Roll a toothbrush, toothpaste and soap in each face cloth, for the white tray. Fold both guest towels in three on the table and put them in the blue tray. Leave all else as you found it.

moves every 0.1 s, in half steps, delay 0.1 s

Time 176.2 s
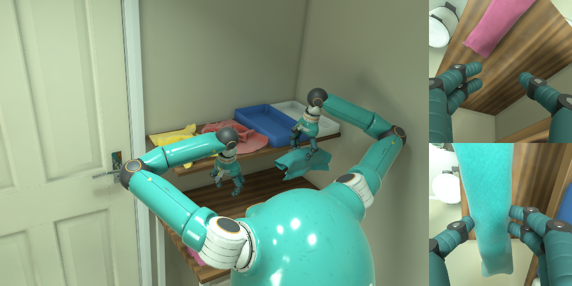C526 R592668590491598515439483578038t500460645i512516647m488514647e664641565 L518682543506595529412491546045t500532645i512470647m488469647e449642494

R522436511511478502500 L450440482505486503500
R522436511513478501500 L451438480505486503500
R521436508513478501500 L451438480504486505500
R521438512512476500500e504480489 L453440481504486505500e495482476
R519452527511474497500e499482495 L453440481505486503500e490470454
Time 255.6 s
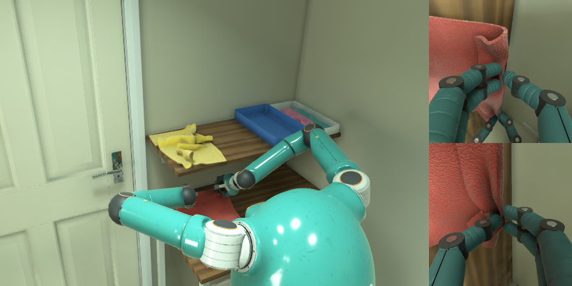C526 R517727607465564568470423557001t500493646i512510647m488511648e599651585 L483727589499559581470422556001t500511646i512493647m488494647e442665486

R512514477485500494500 L512514477481496496500
R513516475483500490500 L513516475480494498500
R514518473481500489500 L516518473478492498500
R516518473480500490500e503490499 L517518471473490498500e516474524
R517520471478500489500e501490498 L516518473473492498500e517472526
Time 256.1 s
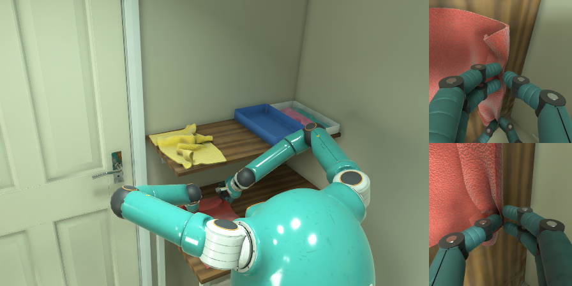C526 R521731601470576558465435567001t500493646i512510647m488511648e600650585 L487731583496572570465434566001t500511646i512493647m488494647e444661489

R516518470478500489500e500492500 L517518471473492498500
R516518470478500489500 L517518471473492498500
R516516470479500488500 L517516471473494498500
R516516470479500488500 L517516471473496498500
R516516470480500490500 L517516471476496497500
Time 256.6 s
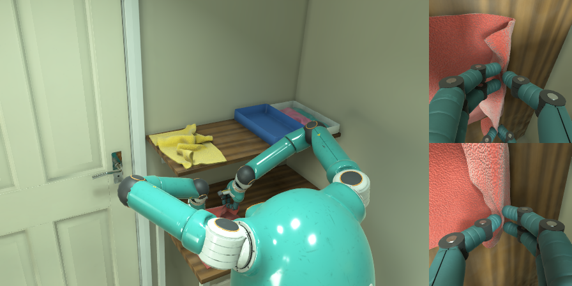C526 R525736592478588542459453578001t500492646i512510647m488511647e600648585 L491737574493586550459452578001t500511646i512493647m488494647e448656495

R516516473480500490500 L516516473476496497500
R515514474481500489500 L515514474476496497500
R514514476483500490500 L516512477478496498500
R510510483487500495500 L512508484484498500500
hold
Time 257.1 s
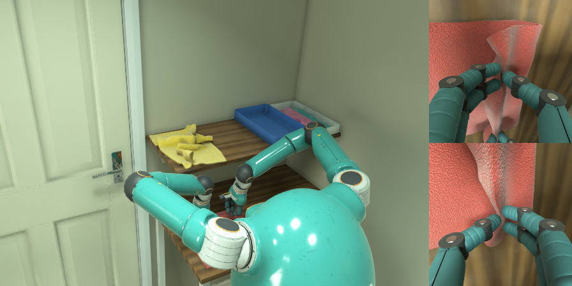C526 R530741584487596526455471585001t500492646i512510647m488510647e601649586 L496741566494595529455471585001t500511646i512492647m488494647e452655499

R503500499498500499500 L501502498498500499500
hold
hold
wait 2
R501502503
hold
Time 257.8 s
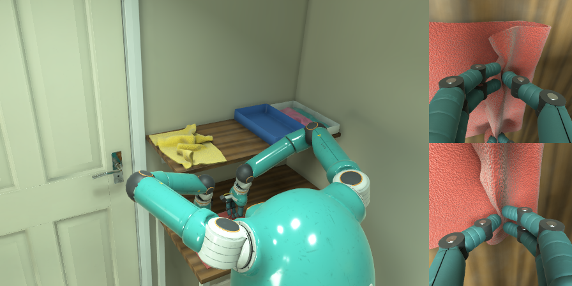C526 R530741583488597523455474586001t500492646i512510647m488510647e601649586 L497742565494596526455474586001t500511646i512492647m488494647e453655500

hold
hold
hold
R494504510502500501500e492498498 L494504510501498503500
R488510521503500502500 L487510522501498505500
R485516526505500503500 L485516526503498507500
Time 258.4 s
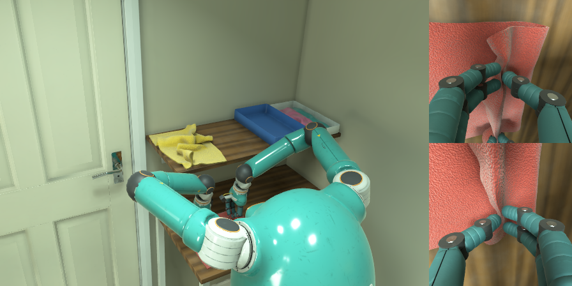C526 R529742585487596524455473585001t500492646i512510647m488510647e601649586 L496742567493596526455473585001t500511646i512492647m488494647e453656500

R488520523508500502500 L486518524505500508500
R492512514 L491512515
R497502505
hold
hold
R495480509510500506500 L493480508512500503500e492482493
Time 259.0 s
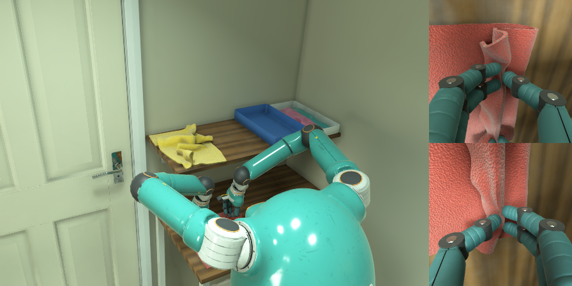C526 R527745589486595527456469584001t500492646i512510647m488510647e598652585 L493745571489595529456469584001t500511646i512492647m488494647e455658502

R489460519521500512500 L487460518525502505500
R486452524522500513500 L487452522527504505500
R487462522520500510500 L488462521524504503500
R491478515513500505500 L491476515515502502500
hold
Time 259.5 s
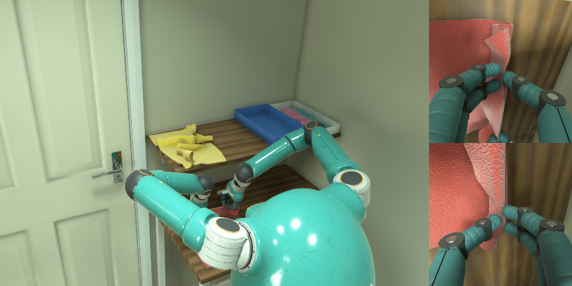C526 R524736594478589541459454578001t500492646i512510647m488511647e600648585 L491736576487588545459453578001t500511646i512493647m488494647e452654499

hold
hold
hold
hold
hold
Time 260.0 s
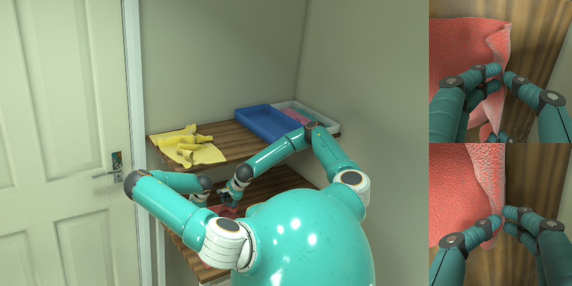C526 R524735595478587543459452577001t500492646i512510647m488511647e600648585 L490735577487587548459451577001t500511646i512493647m488494647e451654498

hold
hold
hold
hold
hold
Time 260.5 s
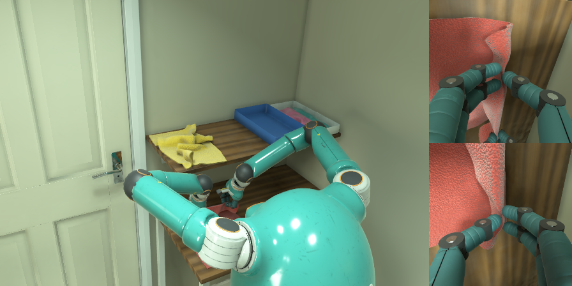C526 R524735595478587543459452577001t500492646i512510647m488511647e600648585 L490735577487587548459452577001t500511646i512493647m488494647e451654498

hold
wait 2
R503504495499488495500 L502504497493506503500
R505510491498476487500 L505510491489510507500
R506512490498472485500e493488496 L508512491486512508500
R506512490496474484500 L509512489484512507500
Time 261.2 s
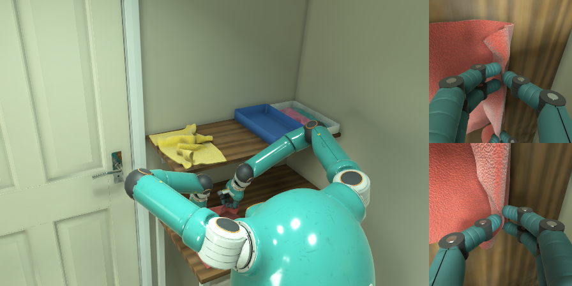C526 R524736594478589540451454574001t500492646i512510647m488511647e600647585 L491736576486589544463454581001t500511646i512493647m488494647e452653499

R507510488496474484500 L508512491484512507500
R505514487496472484500 L509514489484512507500
R504512489498472485500 L509512489485512505500
R504510489498474485500 L506510490487510506500
R502508492499484490500 L504508493492506505500
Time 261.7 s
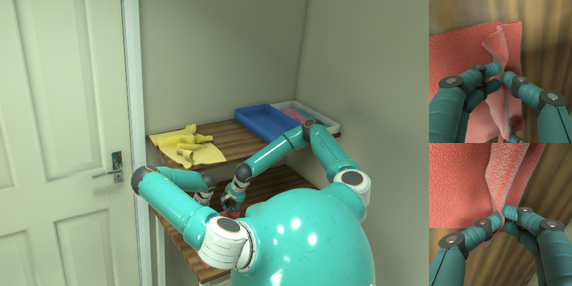C526 R526739591482593533429465561001t500492646i512510647m488510647e598646585 L493739573485593534475463589001t500511646i512492647m488494647e456652503

R501504498499494497500
hold
hold
hold
hold
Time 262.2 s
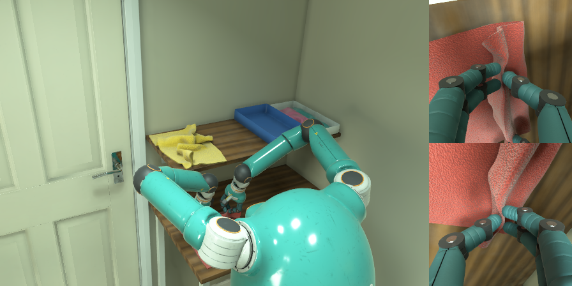C526 R526741589484594530422469554001t500492646i512510647m488510647e597646584 L494741572484594531479467592001t500511646i512492647m488494647e457652504

hold
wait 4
R500512500498500499500 L500512500498500499500
R499526502 L498526503497500498500
R492528514500500500500 L491528515500500500500
R483518529505500503500e484512500 L484520527505500503500
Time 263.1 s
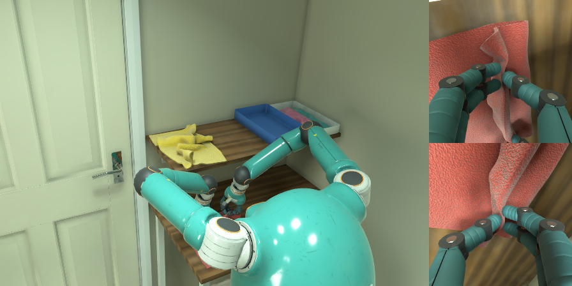C526 R526744590484594529422470555001t500492646i512510647m488510647e597648585 L493744572485594529478468592001t500511646i512492647m488494647e458654504

R481516535507500504500 L480516534507500504500e512510512
R481514533 L481516533505500503500
R488508521 L488506521
R495504509502500501500 L496504507
hold
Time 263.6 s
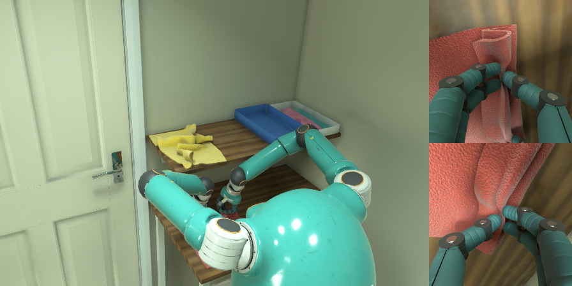C526 R522747596483593533422467554001t500492646i512510647m488510647e593651584 L489747579483593533479464591001t500511646i512493647m488494647e460658507

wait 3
L498500503
hold
hold
L496502502
hold
hold
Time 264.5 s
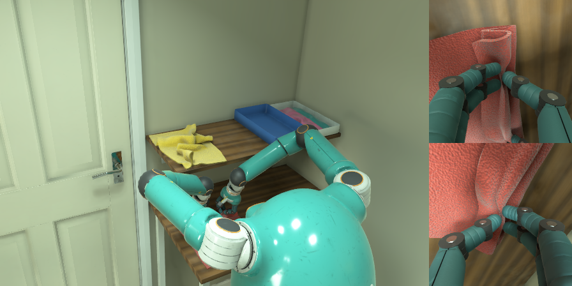C526 R522748597482593533422466553001t500492646i512510647m488510647e593651584 L489748579483593533479464591001t500511646i512493647m488494647e460658507

hold
R505504491497500498500 L506506490497500498500
R512510479493502496500 L512512479493500496500
R516512473489508496500 L515512474490496494500
R516510473487514499500 L516510473491494492500
R517508475487516499500 L514508473491492492500
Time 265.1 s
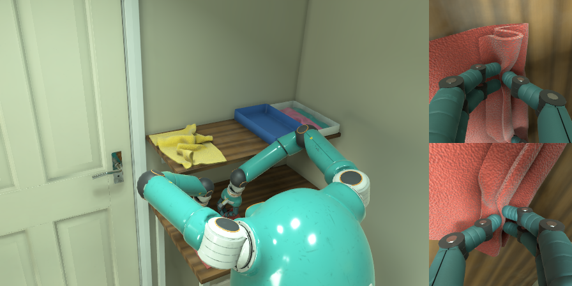C526 R524749593485594529423470557000t500492646i512510647m488510647e594652585 L491749576485595529477468592001t500511646i512492647m488494647e460659506

R515506479488516500500 L512504477492492493500
R508502486493510500500 L507500488495494497500
L503502495
hold
R500500500
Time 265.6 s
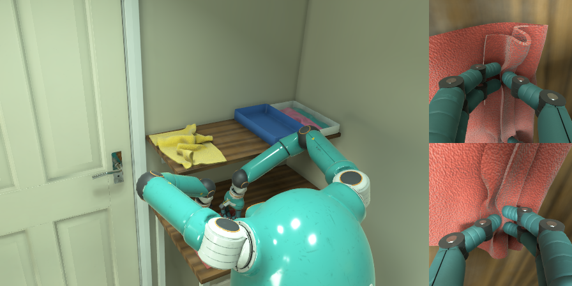C526 R527750588487597523430475567000t500492646i512510647m488510647e596653585 L494750571488597523471474592001t500511646i512492647m488494647e459659506

hold
hold
hold
L501500498
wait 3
R502492497498504499500 L502492497498500499500
R504486493496508500500 L504486493497500498500
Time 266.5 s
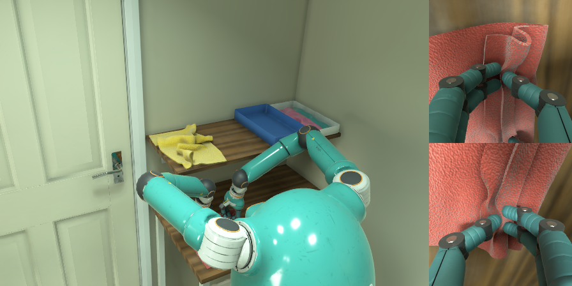C526 R527750588488597523430475567000t500492646i512510647m488510647e596653585 L494750571488597523471475592001t500511646i512492647m488494647e459659506

R507488488494512499500 L508488486496496495500
R513496482492514498500e503492499 L511496481494492494500
R514500480491514499500e504494500 L511500478494492494500
R514500480493512500500 L511500478496492495500
R508502486496508500500 L506502485497494498500
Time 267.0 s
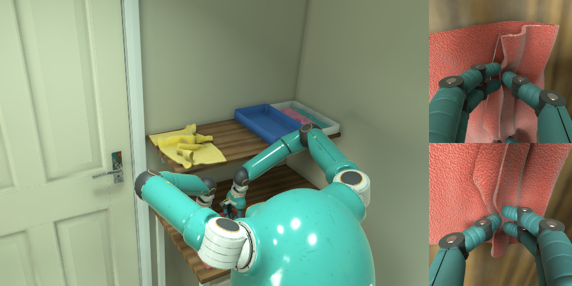C526 R530748584490598518438480576000t500492646i512510647m488510647e597651585 L496748566491598518466480592001t500511646i512492647m488494647e458658505

hold
hold
hold
hold
R496502511504496500500 L494502510503504502500
R489504522508492502500 L488504521507508504500
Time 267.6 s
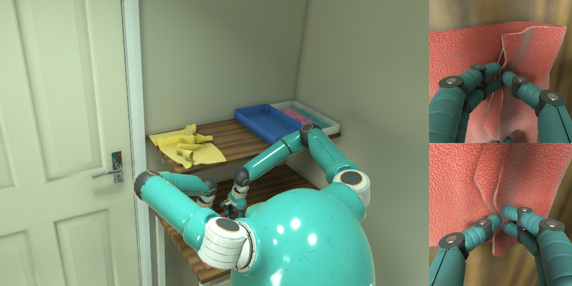C526 R530748583491598517440481577000t500492646i512510647m488510647e597651585 L497748565491598517464481591001t500511646i512492647m488494647e458658505

R485504526508490502500 L485504526506508506500
R486502524508492502500 L486502524506508506500
R491500515506496501500 L492500516
L497500505502502501500
R500500500 L500500500
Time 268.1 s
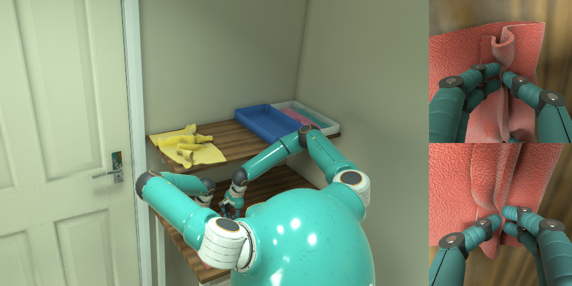C526 R527749588488597523435475572000t500492646i512510647m488510647e596652585 L494749571488597522471475592001t500511646i512492647m488494647e459659505

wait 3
Rt500509496i500493497m500493497 Lt500491496i500505497m500507497
Rt500500498i500499498m500499498 Lt500498498i500499498m500499498
Rt500491499i500507499m500506499 Lt500507499i500491499m500491499
Rt500488500i500509500m500509500 Lt500510500i500489500m500488500
Rt500488501i500509501 Lm500489501
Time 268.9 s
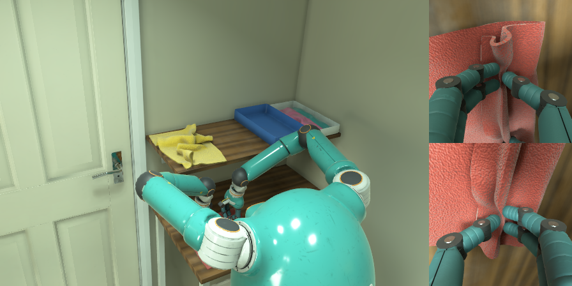C526 R527749588488597523435475572004t500490645i512511646m488511646e596652585 L494749571488597522471475592004t500512645i512490646m488491646e459659505

Rt500494500i500505500 Lm500494500
Rt500498500i500502500 Lm500498500
hold
R500502500500502500500 L500502500500498500500
R502504501499508502500 L498504499501494498500
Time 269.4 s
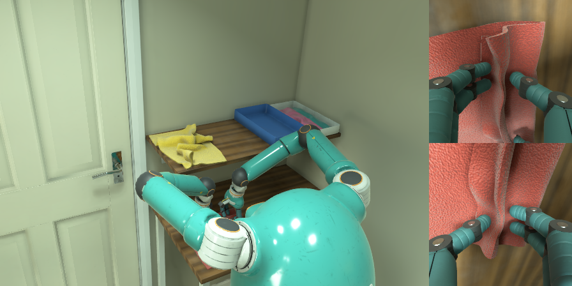C526 R527749588488597523435475572022t500480645i512519646m488519647e596652585 L494749571488597522471475592022t500520646i512481647m488481647e459659505

R501506503498512503500 L497506501501492498500
R502506504498514503500 L497506501501492498500
R501506503499510502500 L498506499501494498500
hold
hold
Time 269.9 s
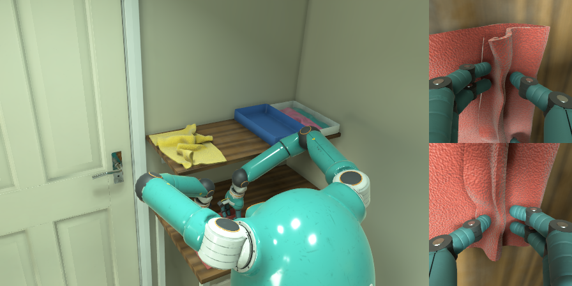C526 R527750589488597523443475578022t500480646i512519646m488519647e596653585 L493750571488597523465475590022t500520646i512481646m488481647e458660505

hold
hold
R501504503 L499504502
R501508505t500501500 L498506503
R501506505
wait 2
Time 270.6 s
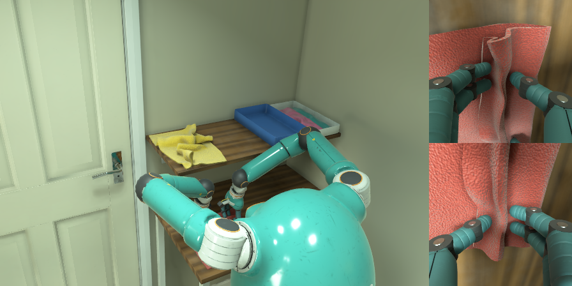C526 R528751590488597522443475578021t500481645i512519646m488519647e596654585 L493751571488597523465475590022t500520646i512481646m488481647e458660505

Rt500499500
Rt500490500i500508500m500508500 Lt500508500i500491501m500490500
R500502500t500478500i500517500m500516500 L500500500t500517500i500480500m500479499
R501500498t500475500i500516500m500516500 L503500499498498499500t500516500i500476500m500475499
R503502495498500499500t500476500i500511500 L505502496i500478499m500477499
R505504491497502498500t500481500 L504504493498500499500i500483499m500483500
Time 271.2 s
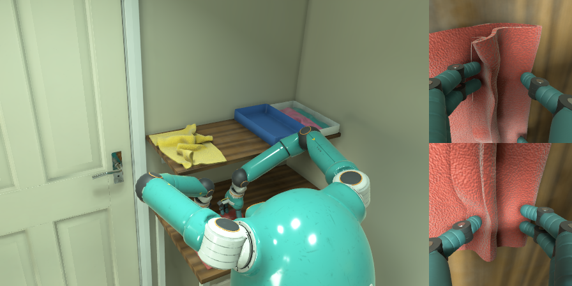C526 R527750590488597522443475578051t500465644i512534647m488534647e596653585 L493750571489597522464475590053t500536646i512465646m488465645e459660505

R505504491 L505504491m500488500
R505504491498500499500 L505504491497500501500
R507506492498500499500t500493501 L505504491496500500500i500495501m500494501
R507504492498500499500t500495501 L504504493i500497501m500496501
R505504491498500499500t500496501 L504504493i500499501m500499502
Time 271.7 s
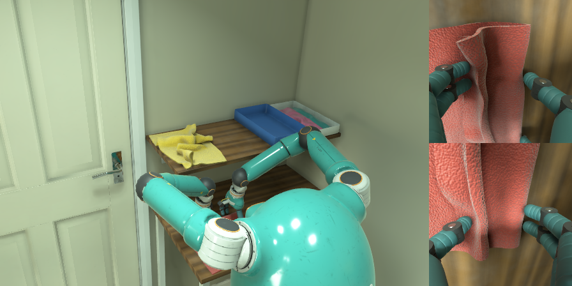C526 R528750588490597520443478579063t500456644i512537647m488536647e596653585 L495750569490598519464478591065t500538646i512455646m488456645e459660505

R505504491t500497501 L505504491498500499500i500501501m500500502
R505504491498498499500t500498501 L505504491i500502502m500501502
R505504491t500499501 L504504493i500502501m500500501
Rt500499501 Li500502501m500500501
Rt500500501 Lm500499501
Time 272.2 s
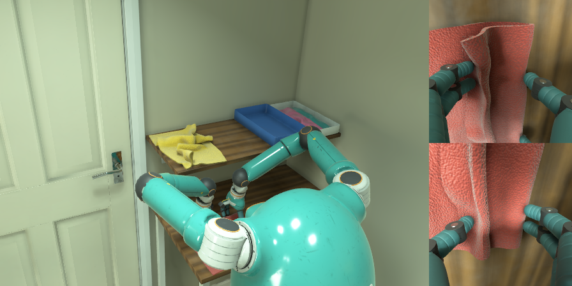C526 R529750586490598518442480579061t500458645i512537647m488536647e597653585 L496750568490598518464479591060t500538646i512460647m488461647e458660505

Li500501501m500499501
Rt500500501 Li500501500m500499500
R504504498499500502500t500507500i500492500m500491500 L502506497498500499500t500492500i500508500m500508500
R507506492495500504500t500512500i500488500m500488500e512498503 L504508489495500497500t500488500i500512500m500512500
R511506490491500507500t500512500i500488500m500488500e519498504 L505508487493500496500t500488500i500512500m500512500e500498500
R509506489489500507500t500513500i500489500m500494500 L506508490493500496500t500498499i500502499m500502499
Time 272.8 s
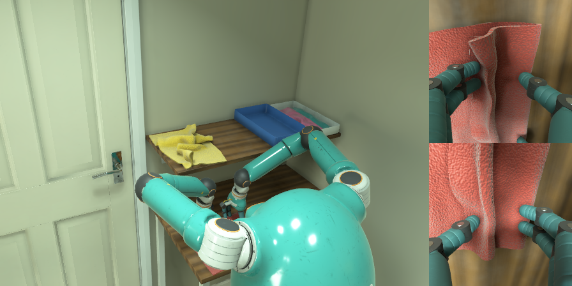C526 R530750584489598516442481579044t500468646i512529647m488528647e598653585 L496751566492598515464483592042t500530646i512469647m488470647e458660505

R509506489489498507500t500506500i500495500m500494500 L506506490493500496500t500490497i500508498m500508498
R509504489491498507500t500506500i500496500 L507506488491500495500t500496500i500504500m500504500
R509504489491498507500t500508498i500494498m500493498 L505506487491500495500i500504501m500503501
R509504489489498507500t500516494i500486496m500486496 L507506488491500495500t500496500i500503500m500503500
R509504489489498507500t500498500i500500501m500499500 L507506488491500495500t500483494i500512497m500512497
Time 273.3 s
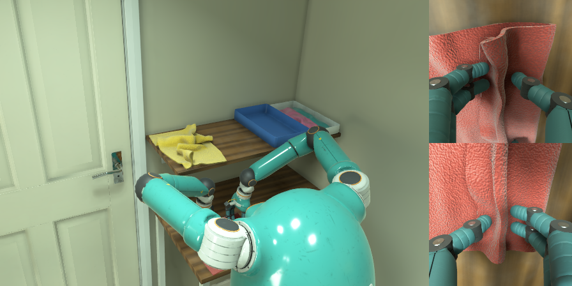C526 R533751581483598506442485580019t500482644i512518646m488519646e604654586 L498752563496600508463491593026t500522645i512479646m488479646e458660505

R508502491490500506500t500493502i500504501m500504501 L507504488491500495500t500501500i500499501m500498501
R508502491490500506500 L504504489493500496500i500495502
R509504489491498507500t500494502 L502504492493500496500i500492503m500491503
R508504491492498505500t500496502 L503504495492498498500i500493502m500493502
R503504495493498503500t500495502m500501501 L502506497492500498500i500494502m500493502
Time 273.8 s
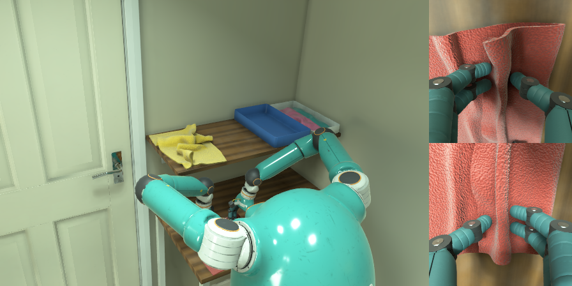C526 R535752578477597498442488581021t500481645i512520646m488519646e610655587 L499752560500600501463499593023t500521645i512481646m488481646e458662505

R500504500493500503500 Lt500502501i500494501
Rm500502501 L500506500498500499500
Li500494501m500494501
Lt500503501
Rt500495502m500503501
R501504498498500499500t500486501i500508500m500512500 L499506497498500499500t500513501i500486501m500486501
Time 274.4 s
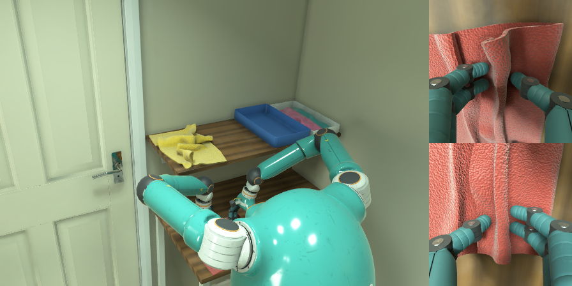C526 R535752578475597494442490581022t500480645i512520646m488519646e612656587 L500752560501600498463502593026t500521645i512478646m488478647e459662506

R501504498495500497500t500478500i500514500m500520500 L499506497497500498500t500520500i500479500m500479500
R501506498493500496500t500477500m500521500 L499504497495500497500t500521500i500478500m500479500
Rt500482499m500517499 Lt500517499i500483499m500483499
Rt500488499 Lt500512500i500500499m500498500
Rt500496500i500498500m500504500 Lt500492499i500509499m500508499
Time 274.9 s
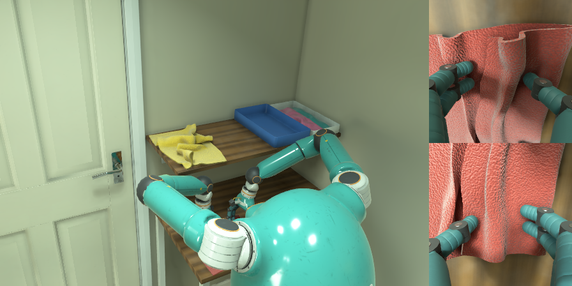C526 R535752578477597491442494581056t500462645i512533646m488537646e612657587 L500752559502600496463505593065t500539645i512457647m488457647e459663506

Rt500515499i500489499m500487500 Lt500476496i500519498m500520498
Rt500528495i500481496m500477498 Lt500465491i500525496m500526495
Rt500534490i500478493m500472494 L500504500t500471491i500521495m500522495
Rt500524492i500482495m500478495 L500502500t500484496i500514497m500514497
Rt500509498i500491499m500488498 Lt500497503i500506501m500505501
